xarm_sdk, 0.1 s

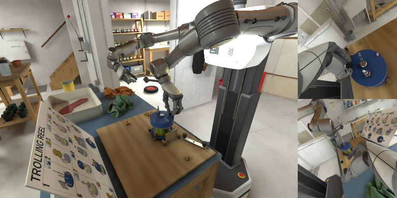R 537 -292 212, -71 41 -57, 50 87 0, 21, tips 15 24 122, 17 77 124, 7 47 80, -11 43 71. L 490 49 132, 0 0 -100, 24 -97 0, 22, tips 15 -31 133, 26 -68 135, 6 -69 135, -11 -47 60. Base. Camera 852 558 498, -39 -82 -43, -89 44 -4
right.set_servo_cartesian([537.0, -292.3, 211.7, 179.8, -55.0, 150.2])
right.set_gripper_position(175)
right.move_thumb(15.4, 24.5, 122.0)
right.move_index(16.9, 77.1, 123.8)
right.move_middle(6.7, 47.1, 79.9)
right.move_ring(-10.9, 43.3, 71.3)
left.set_servo_cartesian([489.9, 49.4, 132.2, -180.0, 0.1, 14.1])
left.set_gripper_position(176)
left.move_thumb(15.4, -30.8, 133.5)
left.move_index(26.1, -68.1, 135.4)
left.move_middle(6.2, -69.0, 134.8)
left.move_ring(-10.7, -46.8, 60.2)
base.move(0.0, 0.0, 0.0)

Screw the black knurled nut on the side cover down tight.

right.set_servo_cartesian([537.3, -292.0, 211.7, 179.9, -55.0, 150.2])
right.move_thumb(15.9, 24.3, 122.1)
right.move_index(17.0, 77.4, 123.8)
right.move_middle(6.7, 47.1, 80.0)
right.move_ring(-10.9, 43.9, 71.2)
left.set_servo_cartesian([490.5, 49.5, 132.3, -179.9, 0.1, 38.2])
left.set_gripper_position(212)
left.move_thumb(15.4, -29.5, 133.4)
left.move_index(26.1, -71.0, 135.4)
left.move_middle(6.2, -71.0, 135.1)
left.move_ring(-10.7, -46.2, 60.3)
